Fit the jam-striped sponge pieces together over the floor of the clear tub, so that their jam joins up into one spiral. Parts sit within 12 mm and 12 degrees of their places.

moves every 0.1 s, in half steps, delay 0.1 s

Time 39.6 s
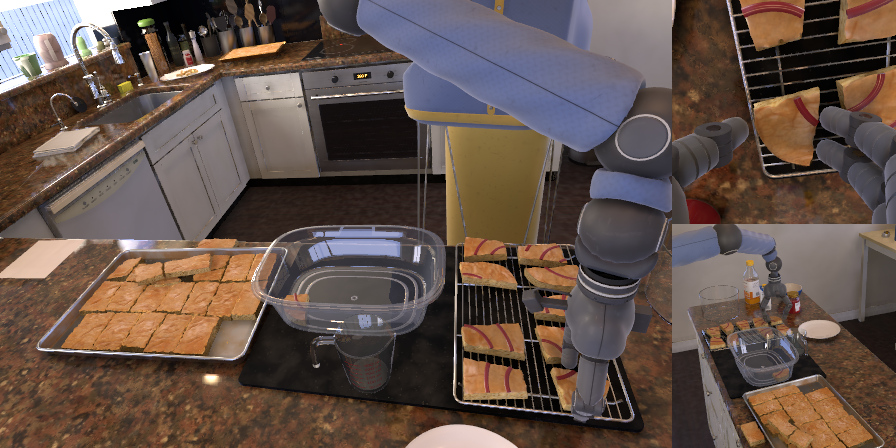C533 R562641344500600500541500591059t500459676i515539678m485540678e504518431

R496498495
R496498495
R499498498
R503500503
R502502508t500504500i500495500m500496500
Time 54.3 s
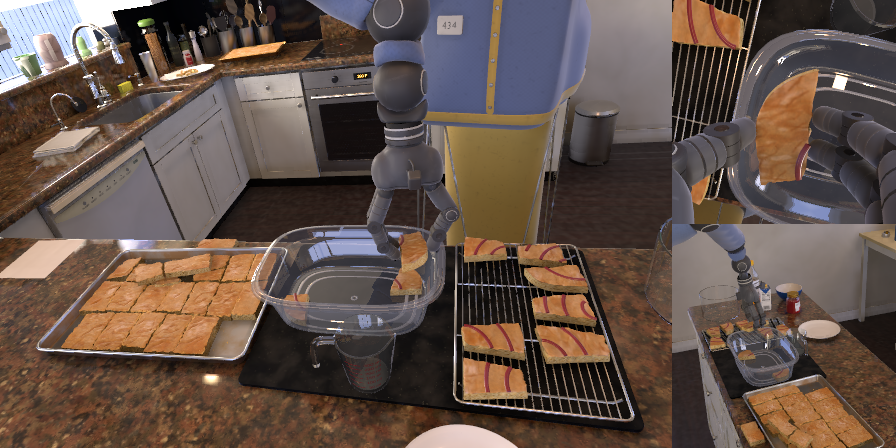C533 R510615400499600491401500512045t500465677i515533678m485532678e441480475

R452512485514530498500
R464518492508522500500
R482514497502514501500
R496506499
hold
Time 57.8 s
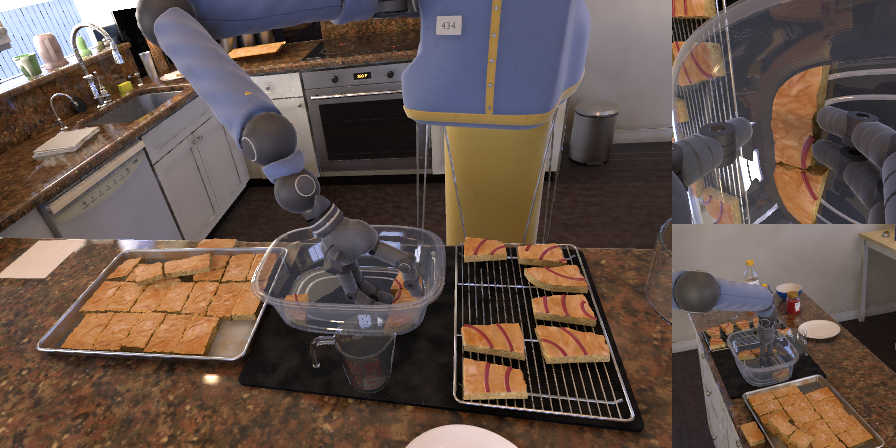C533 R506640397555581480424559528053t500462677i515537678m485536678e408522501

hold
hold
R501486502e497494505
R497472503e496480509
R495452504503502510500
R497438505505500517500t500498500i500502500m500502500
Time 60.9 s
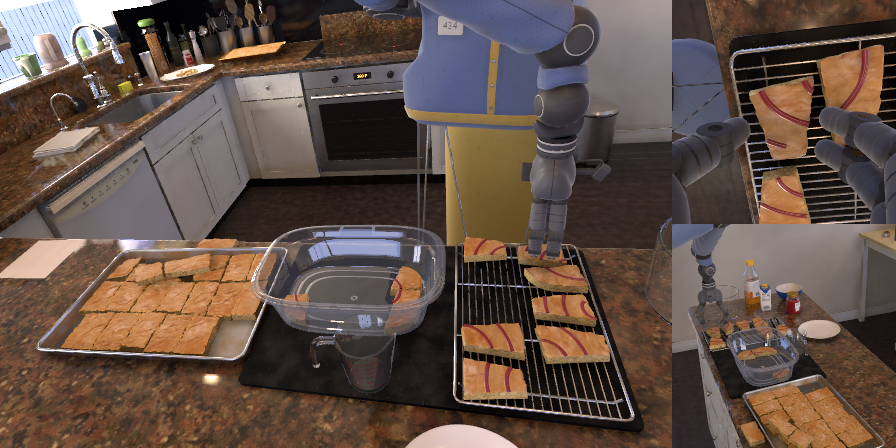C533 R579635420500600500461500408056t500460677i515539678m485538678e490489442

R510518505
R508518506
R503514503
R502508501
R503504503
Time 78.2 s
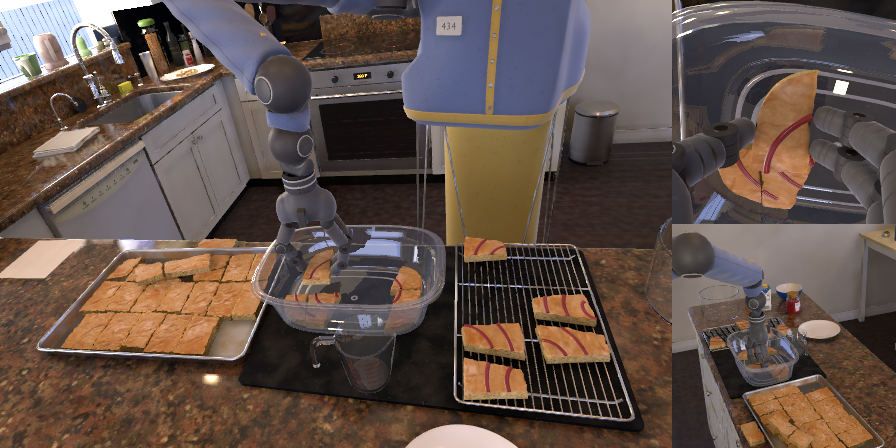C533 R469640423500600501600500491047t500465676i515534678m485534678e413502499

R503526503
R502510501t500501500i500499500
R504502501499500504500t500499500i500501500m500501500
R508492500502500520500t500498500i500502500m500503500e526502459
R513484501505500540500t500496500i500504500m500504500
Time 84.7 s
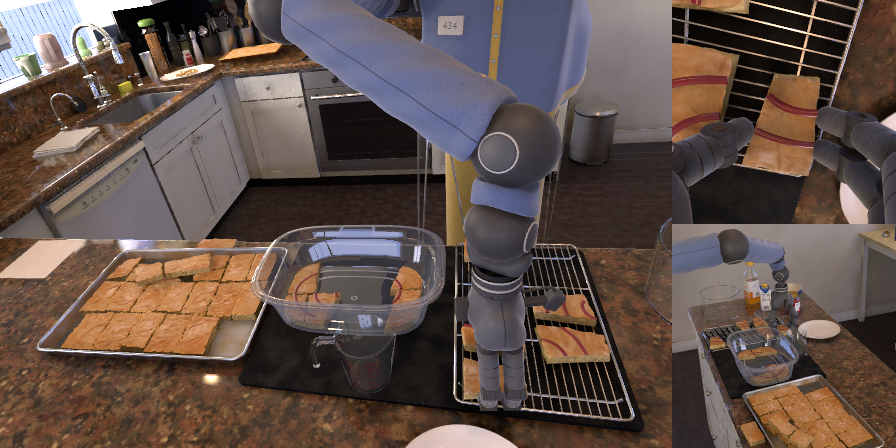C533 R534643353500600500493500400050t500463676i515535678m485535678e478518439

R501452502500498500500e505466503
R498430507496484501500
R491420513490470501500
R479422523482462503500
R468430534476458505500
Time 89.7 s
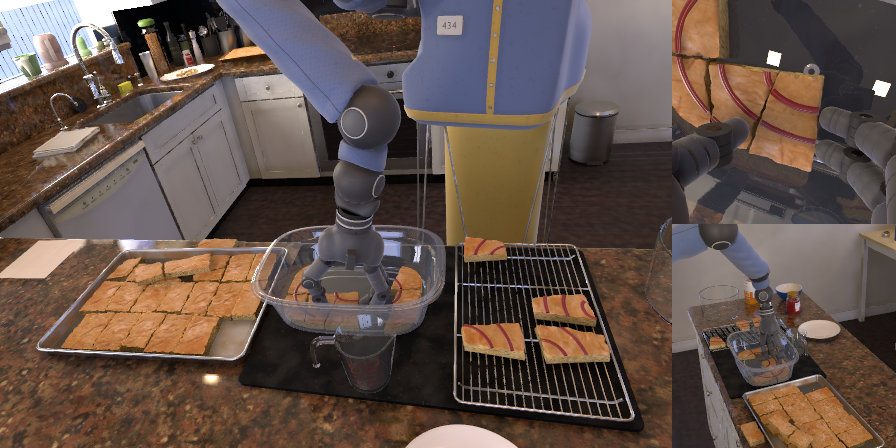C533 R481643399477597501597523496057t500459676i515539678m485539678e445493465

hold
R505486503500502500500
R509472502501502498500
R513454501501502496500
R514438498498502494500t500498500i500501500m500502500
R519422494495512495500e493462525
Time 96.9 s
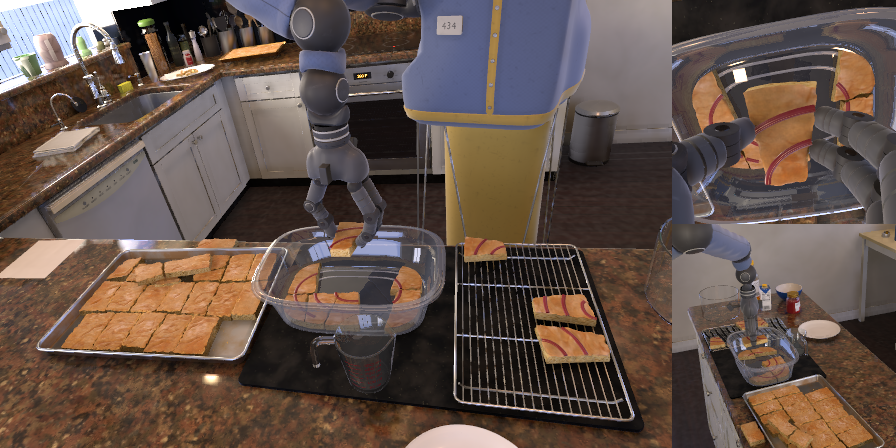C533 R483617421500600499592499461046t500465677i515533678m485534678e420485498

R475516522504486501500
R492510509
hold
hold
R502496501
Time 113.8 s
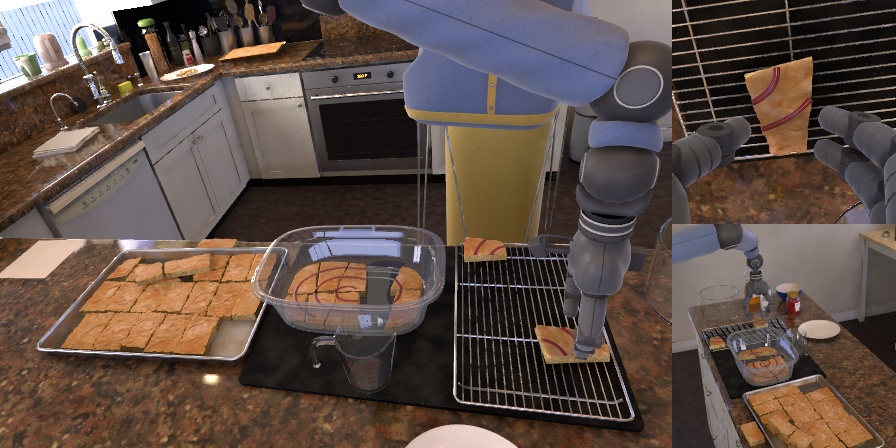C533 R571636364500600500540500592055t500461676i515538678m485538678e496510434

hold
R502510501
R504524501500498500500
R504526501
R501522502t500504500i500496500m500495500
R501518504t500511500i500488500m500489500
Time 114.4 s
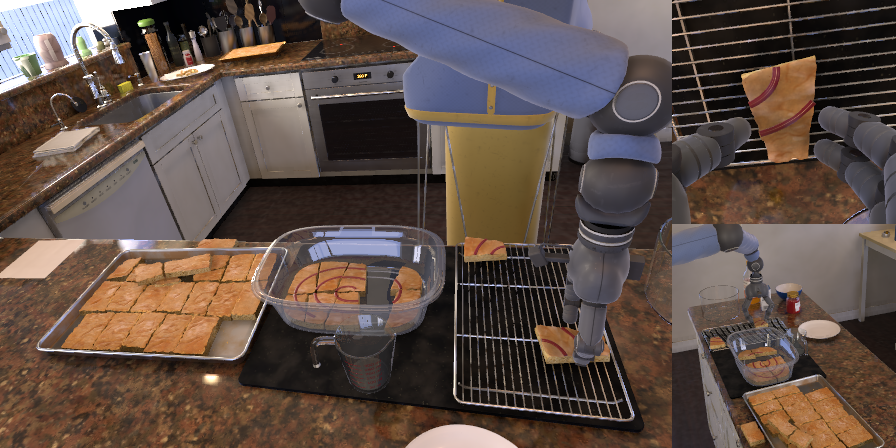C533 R571641364500600500539500592055t500461676i515538678m485538678e497514433

R501510504t500502500i500498500m500497500
R501504502t500501499i500500499m500499499
Rt500501499i500501499
R502500501t500504499i500497499m500497499
Ri500497500
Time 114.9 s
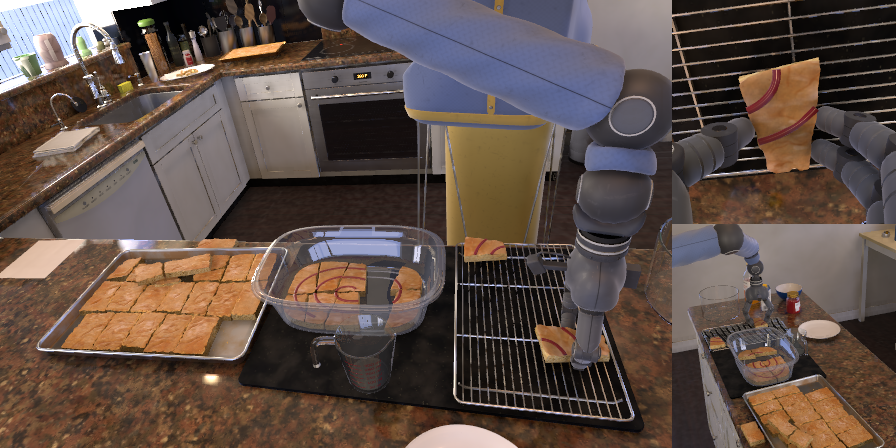C533 R571643364500600500539500592048t500464676i515534678m485534678e497516433

Rt500503500
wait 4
R502498501
hold
hold
hold
R502476501
R501452502500502500500
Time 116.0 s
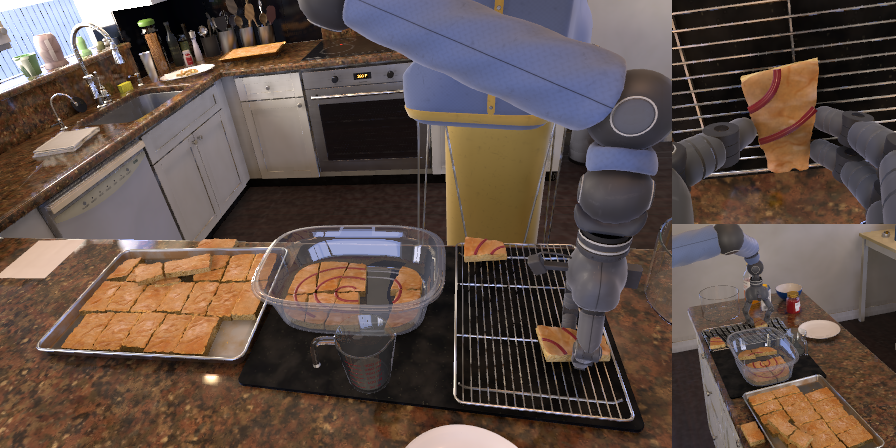C533 R571641364500600500539500592045t500465676i515533678m485533678e497514433

R493430506498512501500
R484418511494522500500
R464410519486532496500e424450534
R442414531479540493500
R426430538474542491500
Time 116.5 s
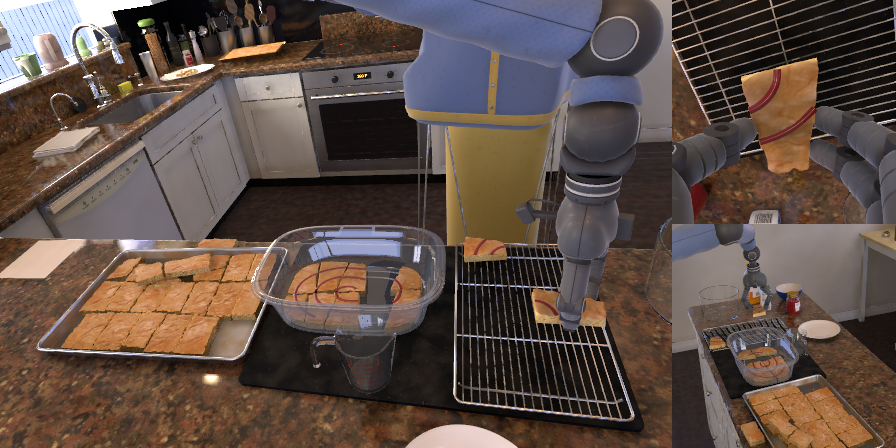C533 R564620368501599489560508579045t500465676i515533678m485533678e480502441

R418450540472542489500
R412466542476544490500
R411478544485548490500e397502563
R410486542495548489500e413506558
R408492543501550489500e422510555
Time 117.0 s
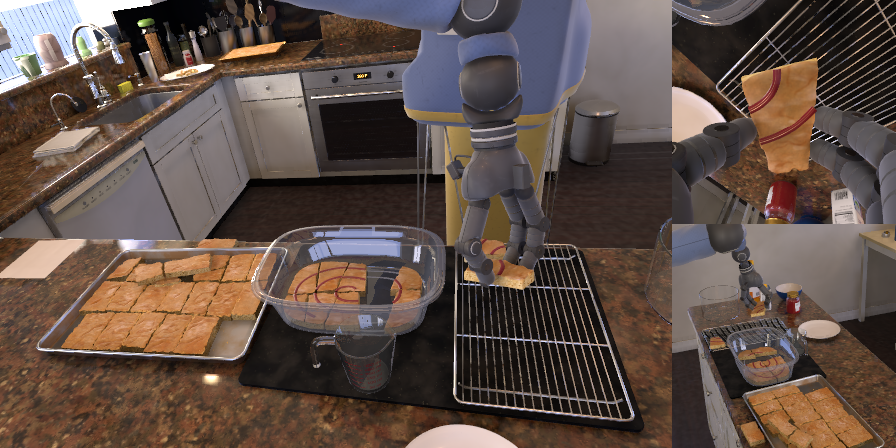C533 R539611379502595470589512543045t500465676i515533678m485533678e449500459

R406498543502550491500e430514553
R402504545502552491500e431514557
R402510545500552494500e437514556
R403514545498550499500e449490554
R407526545496546499500e459480551
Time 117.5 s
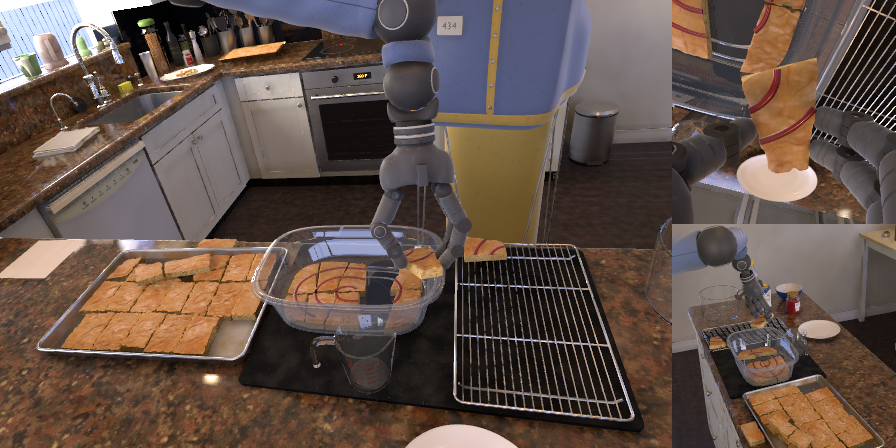C533 R510613391494595469600505495045t500465676i515533678m485533678e431501475

R416536541493540498500e454504551
R436550531495532495500e457534539
R456558521496524495500
R480550510499514496500
R497536503500508500500
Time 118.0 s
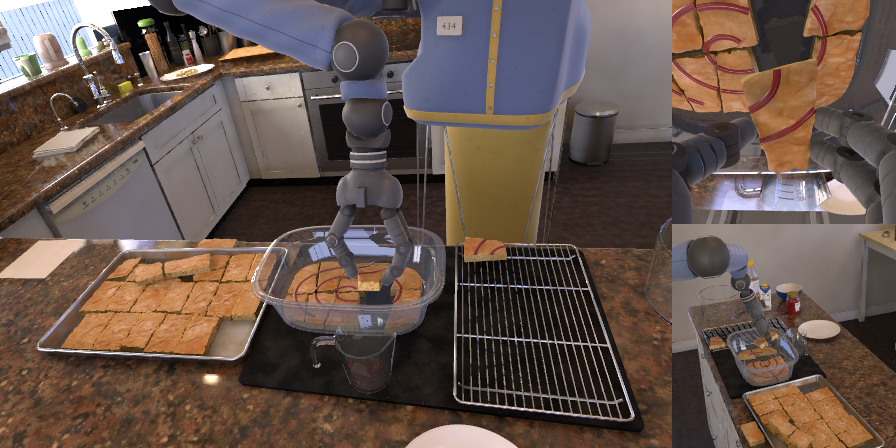C533 R494627398489594468595500468045t500465676i515532678m485533678e421507484

R504518501
hold
hold
hold
R502512501
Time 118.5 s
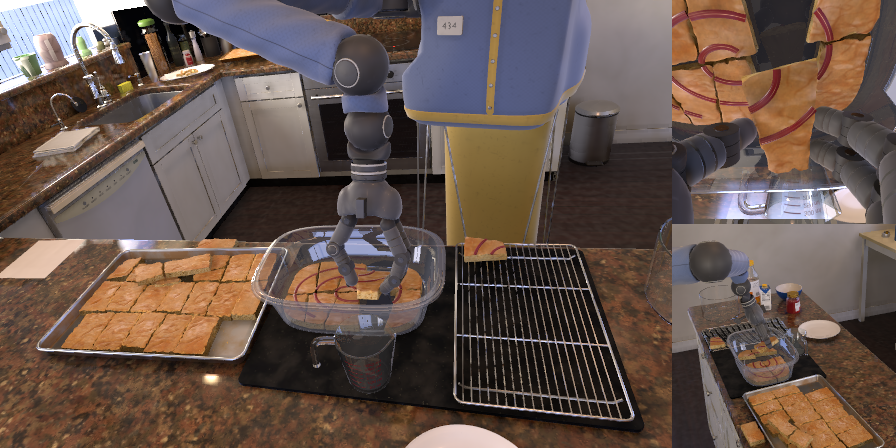C533 R494629398488594468594500466045t500465676i515532678m485533678e422509483

R504528499
R504536499
R504534499e494524500
R504526501e492522502
R503518503e494520502
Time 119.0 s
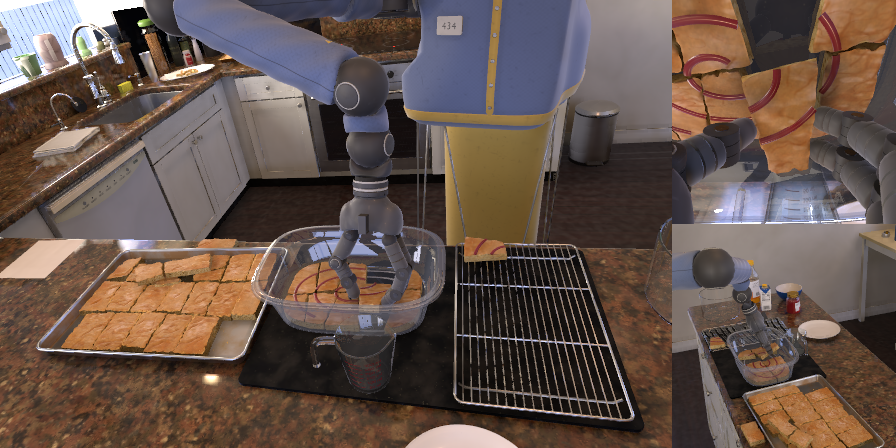C533 R494638398489594468594500466045t500465676i515532678m485533678e422515481

R502512501500500500500e495512504
R502506501m500499500e497506503
R502502501t500501500i500499500
Rt500499500i500501500m500501500
Rt500498500i500503500m500502500
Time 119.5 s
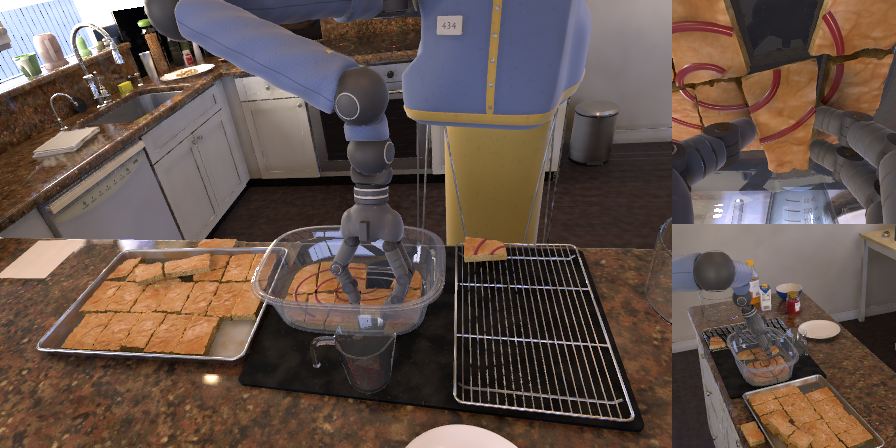C533 R494640398489594468594500466045t500465676i515532678m485533678e422516481

Rt500496500i500504500m500504500
Rt500497500
hold
Ri500502500
hold
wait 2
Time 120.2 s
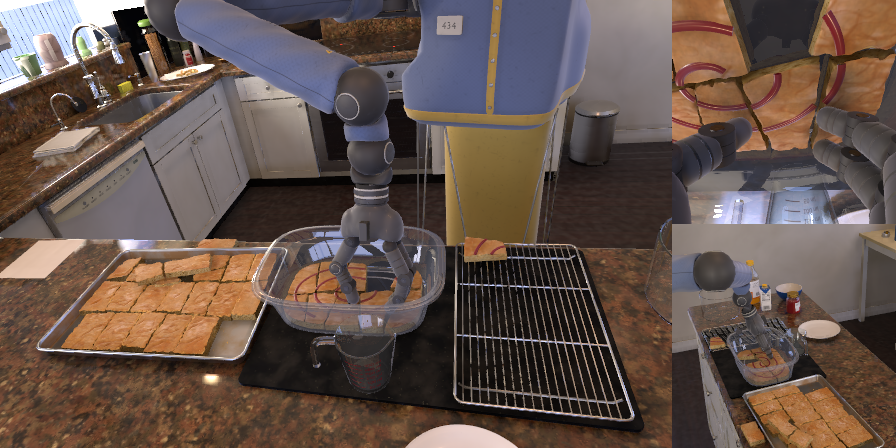C533 R494640398489594468594500466053t500462676i515537678m485537678e422516481

hold
R504496499
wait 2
R504498501
hold
R502496501
R504486505
R505476511498500501500
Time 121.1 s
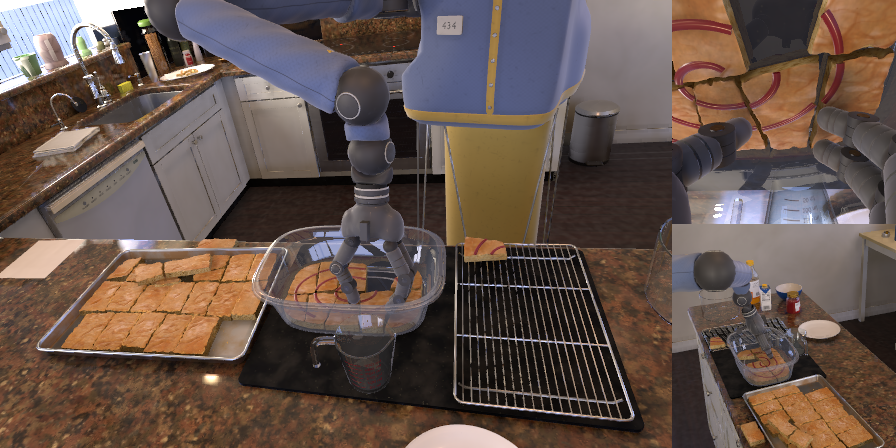C533 R495639398489594468594500466053t500462676i515537678m485537678e422516481

R508462514
R511450518500498500500t500498500i500502500m500502500
R521434517503488503500e503454510
R539422520506476507500e511440503
R562434528509464508500e519450493
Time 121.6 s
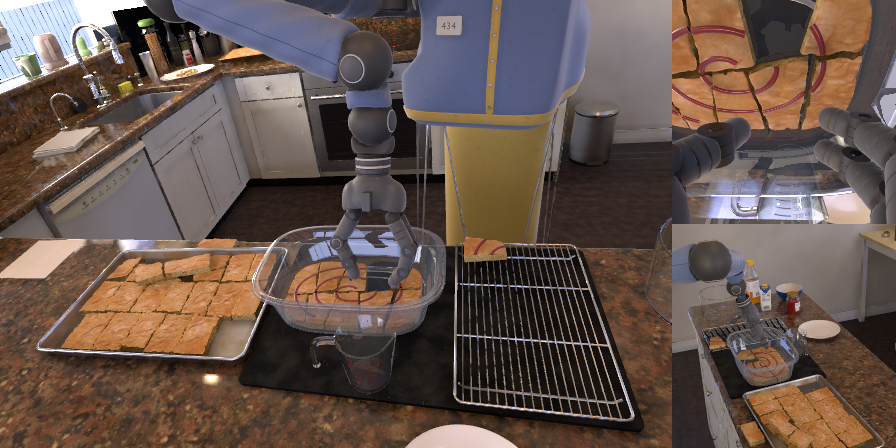C533 R499624403490594468597502476056t500460676i515538678m485538678e423505483

R581456535510452507500e526466482
R586472538512448505500e526476480
R584484538512448505500
R579492538508448506500
R579496538506446507500
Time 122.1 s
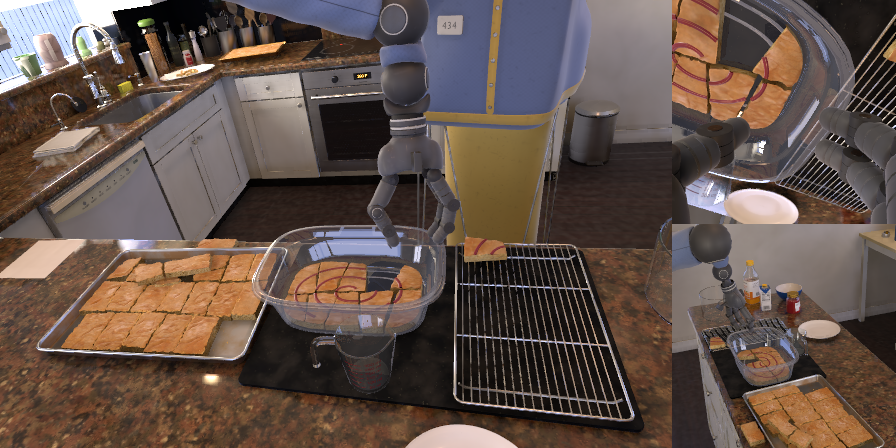C533 R521617414498596473597509524056t500460676i515538678m485539678e431497477

R579498538505446509500e534492467
R581502537505448509500e545492460
R581508535511450509500e548498455
R576514532521452507500e551502454
R571524530526454505500
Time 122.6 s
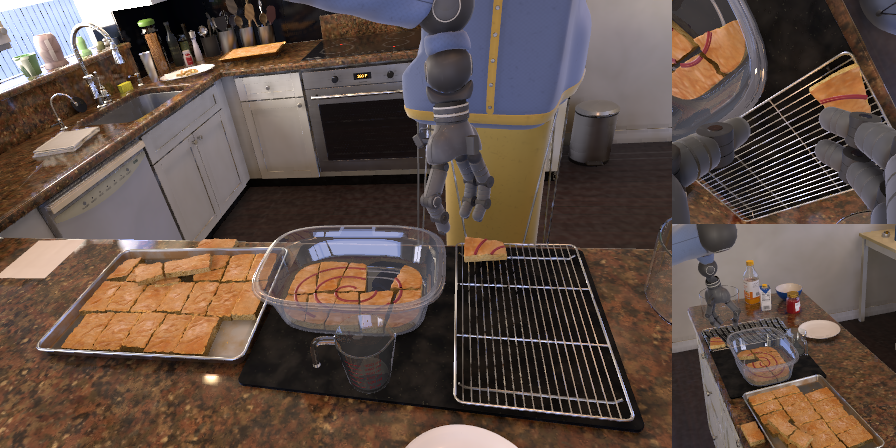C533 R542619424501598483572511568056t500460676i515539678m485539678e445494464

R566536529526456505500
R555550524520460505500
R540556516514468504500
R521552508507480502500
R507540504502490499500
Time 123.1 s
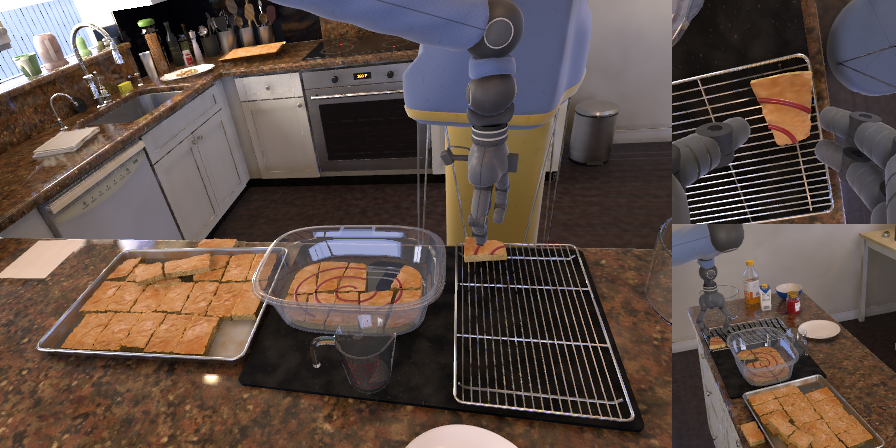C533 R554633429500600500546500589056t500460676i515539678m485539678e459503452

R503520503500496500500
R502504501
Re497496503
hold
R502500499
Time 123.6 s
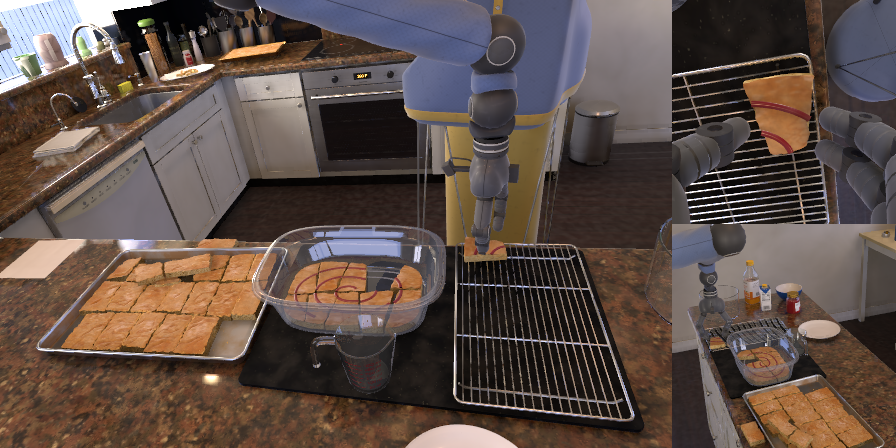C533 R555636429500600500544500590056t500460676i515539678m485539678e459505451

R504510499
R508522498
R506526498
R504522501t500504500i500497500m500496500
R504516501t500511500i500489500m500489500
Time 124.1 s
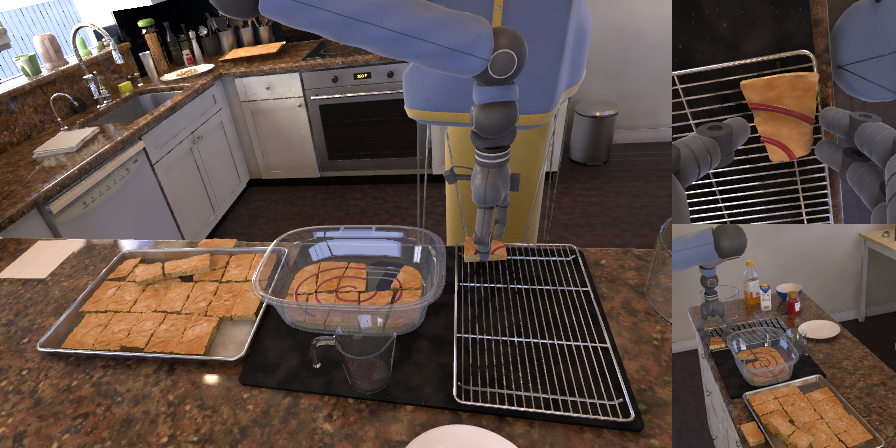C533 R555641429500600500544500590055t500460676i515538678m485538678e460509449

R502510501t500502500i500499500m500498500
R502504501t500501500i500501500m500499500
Ri500502500
Rt500503500i500498500m500497500
hold
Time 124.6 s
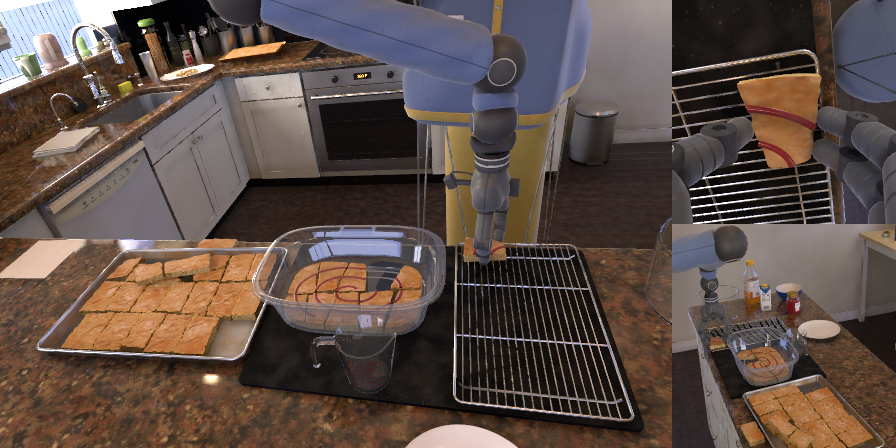C533 R555643429500600500544500590049t500464677i515535678m485536678e460511449

hold
hold
R502476501m500497499e493484506
R502450501500504500500e489464513
R496428499498518499500e478452525
R485418500493534498500t500503499i500498500e465448537
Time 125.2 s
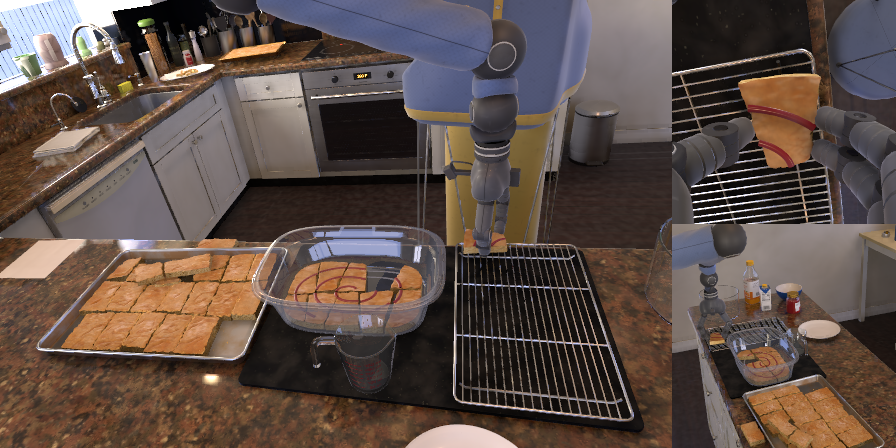C533 R554633429501600499549501587048t500464677i515534678m485535678e458503452

R466418497484544496500
R451428497479548493500
R441446496479548493500
R433462492479548493500
R431478491485550492500e436498560
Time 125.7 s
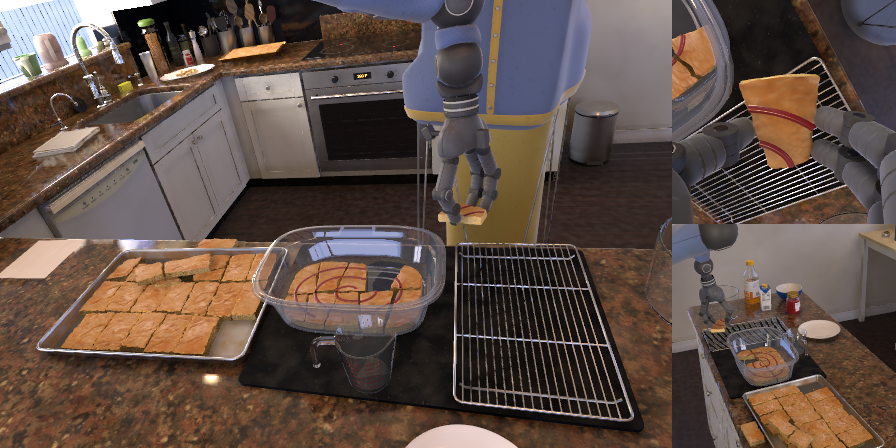C533 R540616427502598480583510555047t500465676i515534678m485535678e441494468

R426486490493552491500e440500559
R424492488498554492500e441506556
R421496487498554492500e445512555
R420498488496554495500e456510548
R423500491494552500500e465504539
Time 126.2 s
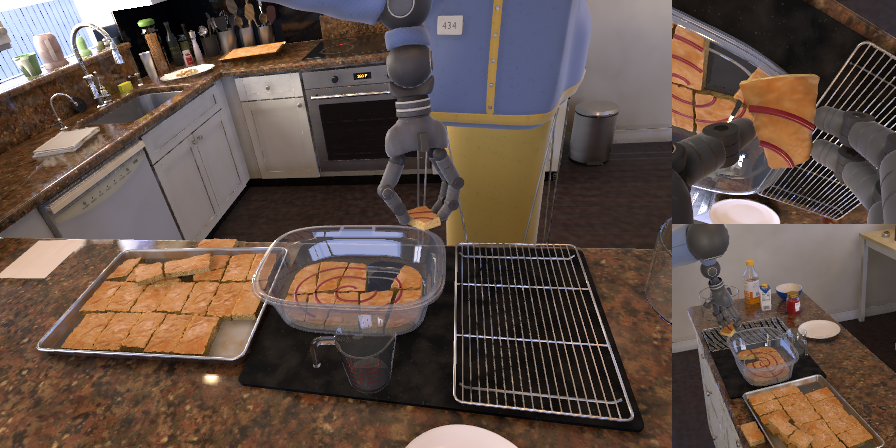C533 R517615423498597475600504506047t500465676i515534678m485535678e426495483

R423508491490550503500
R428518489488548501500e482498526
R446540493487544499500e495494510
R470558496491536498500e498520492
R489558499495522497500e493540490
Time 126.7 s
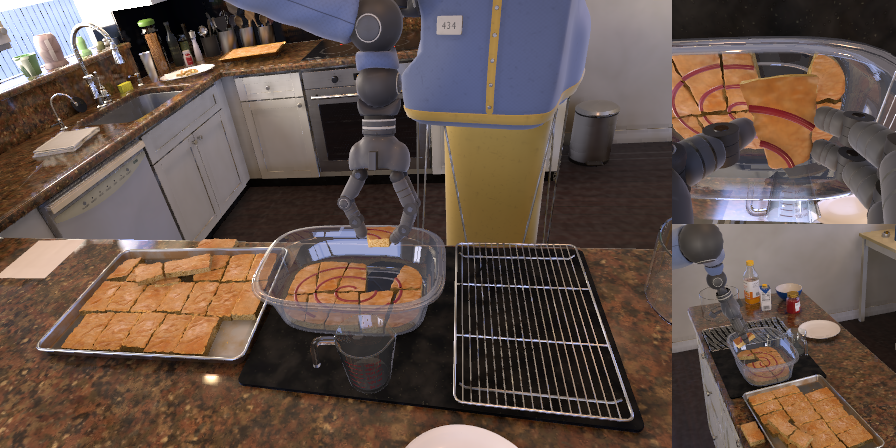C533 R500623421487594470593501463047t500465676i515533678m485534678e423496487

R500544500498512499500e491536492
R503520503e493518498
hold
R505496503
hold
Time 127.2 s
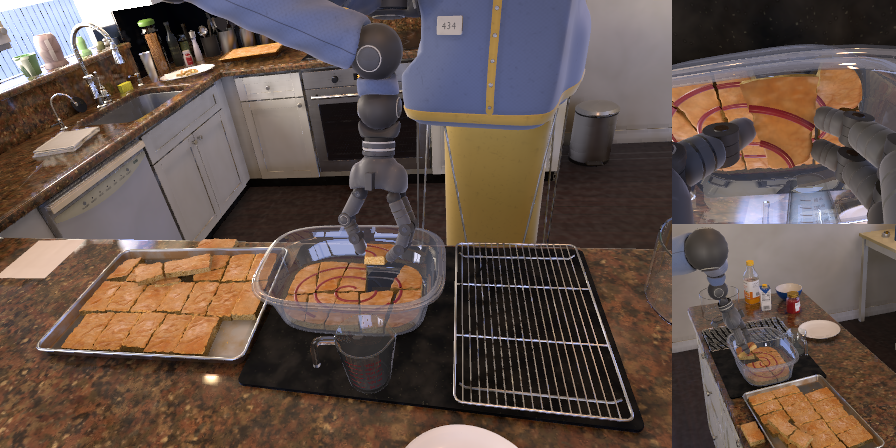C533 R499630421486594469591500458047t500465676i515533678m485534678e423500485

R504500499
R502512499498498501500
R502526499
R502534501
R502532501
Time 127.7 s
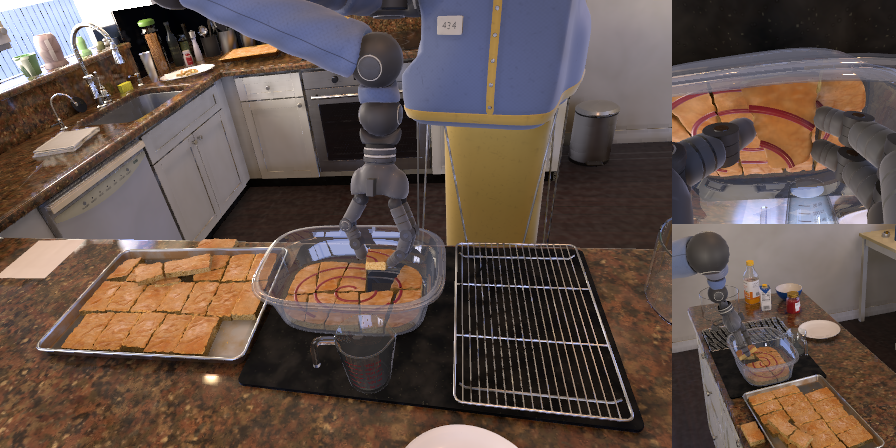C533 R499635421486594469591500459047t500465676i515533678m485534678e423505483

R504524501
R504518501
R502512501
R502506501m500498500
R502502501t500501500m500499500
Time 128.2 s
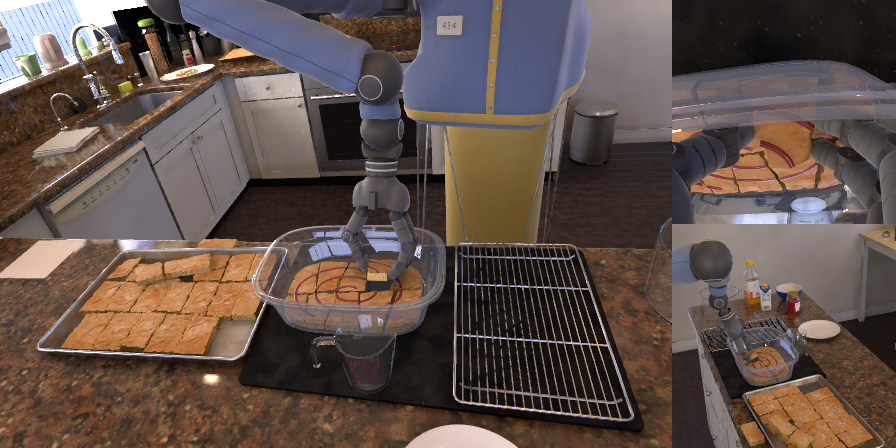C533 R499640421486594469591500459047t500465676i515533678m485534678e422509482

Rt500499500i500501500m500501500
Rt500498500i500503500m500502500
Rt500496500i500504500m500504500
Rt500497500m500503500
Rm500501500
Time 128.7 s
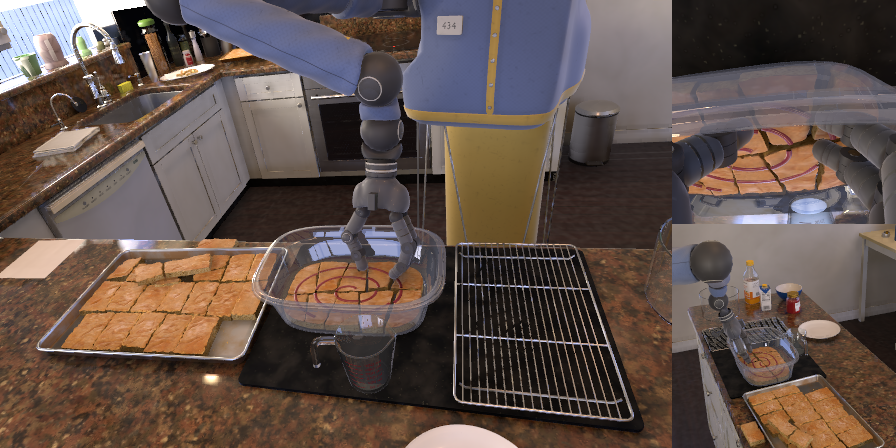C533 R499640421486594468591500459053t500462676i515536678m485538678e422509482

Ri500502500
hold
Ri500502500
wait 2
R505488503e499490504
R507474509
R508460512
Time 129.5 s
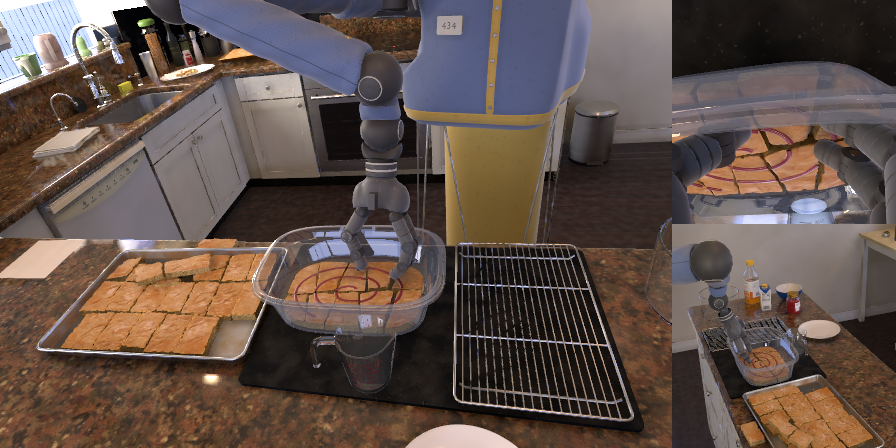C533 R500639421486594468591500459055t500461676i515538678m485538678e423507483

R508450514502498499500t500495500i500504500m500504500
R505432511503498497500t500487500i500512500m500513500
R501416504505500495500t500479500i500520500m500521500e489446541
R491404507510500491500t500477500i500523500m500524500e476440563
R484396511513498488500i500517500e467446580
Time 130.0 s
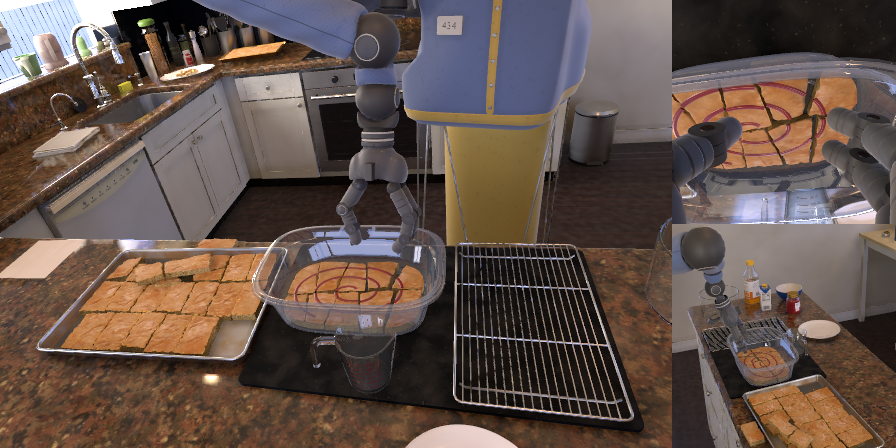C533 R500621424489595471592498460085t500445677i515553678m485552678e420493493

R478398517e469450580
R473400520499500498500t500497500e476448577
R477414521495502504500
R480426518493502504500
R487444512495500504500
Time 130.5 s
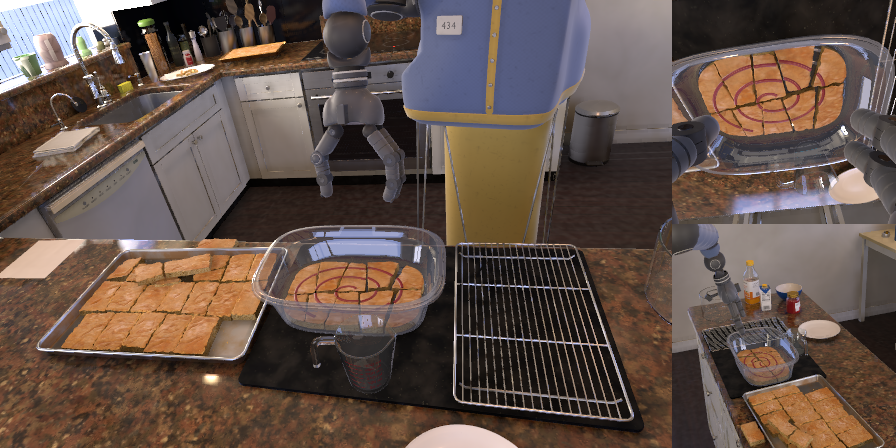C533 R493595429493596472592496460109t500433677i515565678m485565678e415479511

R488458510
R495478505
hold
R504498499
hold
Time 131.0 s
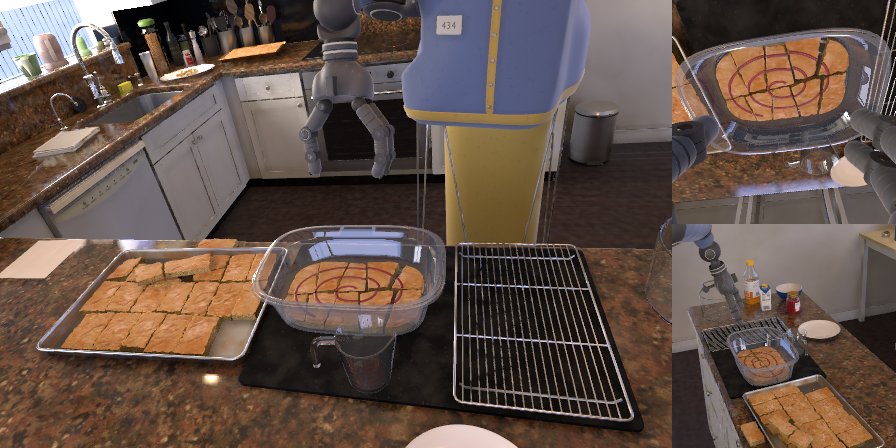C533 R490588430492595470592496460109t500433677i515565678m485565678e414477515

hold
hold
hold
hold
hold
